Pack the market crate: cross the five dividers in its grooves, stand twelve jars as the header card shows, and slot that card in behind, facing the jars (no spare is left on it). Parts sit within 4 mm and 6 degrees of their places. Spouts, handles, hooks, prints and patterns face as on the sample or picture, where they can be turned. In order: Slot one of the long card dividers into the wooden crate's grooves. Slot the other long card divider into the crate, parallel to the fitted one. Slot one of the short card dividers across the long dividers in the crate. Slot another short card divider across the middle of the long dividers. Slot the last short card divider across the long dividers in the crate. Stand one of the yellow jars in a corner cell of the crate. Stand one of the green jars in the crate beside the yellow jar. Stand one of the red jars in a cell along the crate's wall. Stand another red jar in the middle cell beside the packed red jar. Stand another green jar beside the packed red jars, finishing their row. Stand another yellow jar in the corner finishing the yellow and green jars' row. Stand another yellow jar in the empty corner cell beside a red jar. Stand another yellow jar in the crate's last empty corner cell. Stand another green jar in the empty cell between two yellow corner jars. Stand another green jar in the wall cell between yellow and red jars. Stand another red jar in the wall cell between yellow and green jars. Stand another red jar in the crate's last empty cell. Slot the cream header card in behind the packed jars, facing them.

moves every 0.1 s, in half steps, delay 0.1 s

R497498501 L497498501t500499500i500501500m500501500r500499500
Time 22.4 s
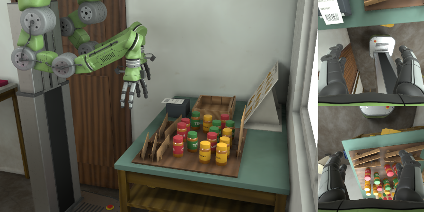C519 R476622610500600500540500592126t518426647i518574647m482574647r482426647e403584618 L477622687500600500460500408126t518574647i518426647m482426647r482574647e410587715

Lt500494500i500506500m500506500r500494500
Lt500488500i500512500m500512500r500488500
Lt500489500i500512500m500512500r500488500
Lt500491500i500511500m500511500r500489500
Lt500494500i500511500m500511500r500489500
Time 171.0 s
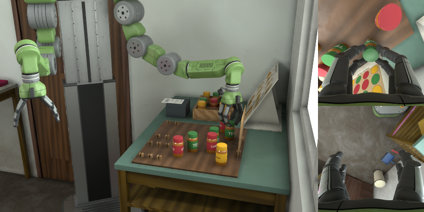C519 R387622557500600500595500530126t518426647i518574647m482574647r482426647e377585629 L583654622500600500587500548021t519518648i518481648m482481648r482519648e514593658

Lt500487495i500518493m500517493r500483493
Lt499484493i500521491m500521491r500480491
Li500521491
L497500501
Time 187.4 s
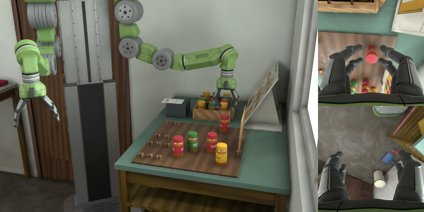C519 R387622557500600500595500530126t518426647i518574647m482574647r482426647e377585629 L581645649500600501596500473040t518528647i518472647m482472647r482528647e508590671

L491498470
L495498489
hold
hold
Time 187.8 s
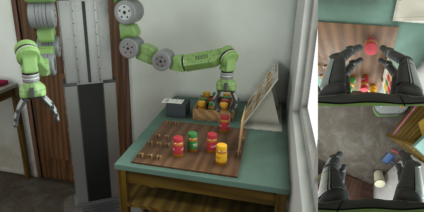C519 R387622557500600500595500530126t518426647i518574647m482574647r482426647e377585629 L580645643500600500596500473040t518528647i518472647m482472647r482528647e508590668

L497500501
L497512501
L499526502
L499536502
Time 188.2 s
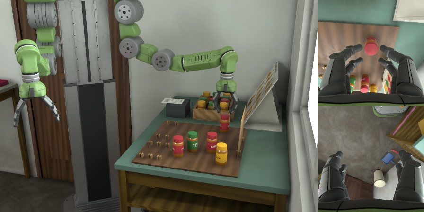C519 R387622557500600500595500530126t518426647i518574647m482574647r482426647e377585629 L580647642500600500596500472040t518528647i518472647m482472647r482528647e508591668

L499540502t500496500i500504500m500503500r500497500
L499532502t500491500i500509500m500509500r500492500
L499520502t500487500i500513500m500512500r500488500
L496508502t500494500i500505500m500506500r500494500
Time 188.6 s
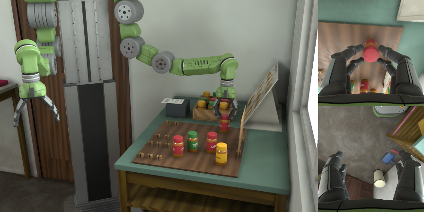C519 R387622557500600500595500530126t518426647i518574647m482574647r482426647e377585629 L580654643500600500596500472029t518522647i518477647m482477647r482523647e508593668

L496504502t500495498i500507497m500506498r500493498
Lt500491496i500514494m500513495r500488495
Lt500486494i500520491m500519492r500482492
Li500518493
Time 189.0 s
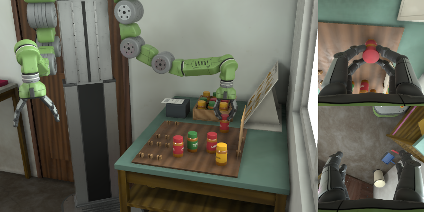C519 R387622557500600500595500530126t518426647i518574647m482574647r482426647e377585629 L580655643500600500596500472020t518518646i518482646m482482646r482518646e507594668

Lt500492497i500512496m500510496r500489496
Lt500492497m500511496r500489496
Lt500490496i500515495m500513495r500487495
L497496501t500492497i500512496m500510496r500490496
L497484501
L499466502
L499438504m500510497
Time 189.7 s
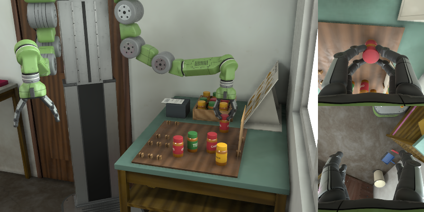C519 R387622557500600500595500530126t518426647i518574647m482574647r482426647e377585629 L580654643500600500596500472019t519517646i518482646m482482645r482518645e507594668

L497416512
L491412535t500491497i500514495m500512496r500487496
L488424562t500490496i500516494m500515495r500486495
L484442585t499488495i500518493m500516494r500484494
